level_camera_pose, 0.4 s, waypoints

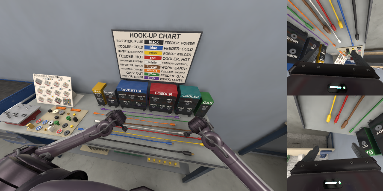R 393 553 293, 66 71 22, -28 -4 96, 110. L -237 558 385, -52 73 45, -63 3 -78, 110. Base. Camera 1609, 0 66 75, 100 0 0
R598638323566571522472496596110 L441639346448573545437503422110 B500500500

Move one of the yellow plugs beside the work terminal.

R599639321566573519476497597110
